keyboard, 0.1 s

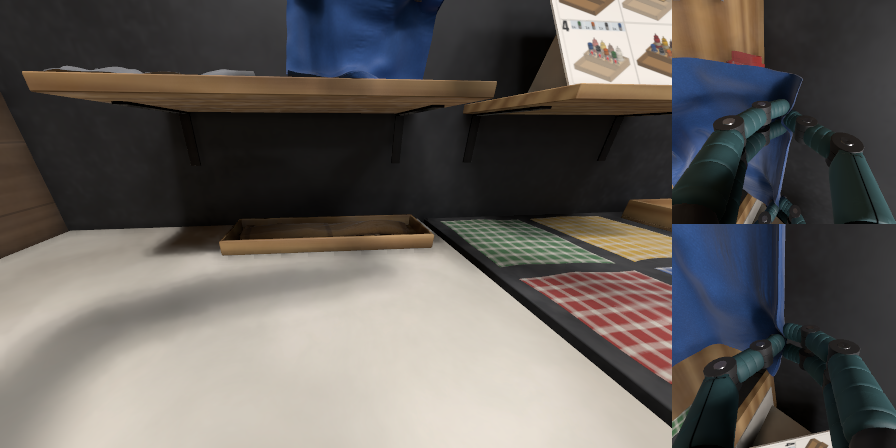R 128 -205 441, -11 35 93, -3 -94 35, 0, tips 0 -8 145, 12 6 147, -12 4 146. L -31 -204 425, -10 35 93, -4 -94 34, 0, tips 0 8 145, 12 -3 147, -12 -4 147. Base. Head -5 22. Camera 250, 0 38 93, 100 0 0

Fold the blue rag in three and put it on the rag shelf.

R> f4 w4 i1 L> f4 w4 i1
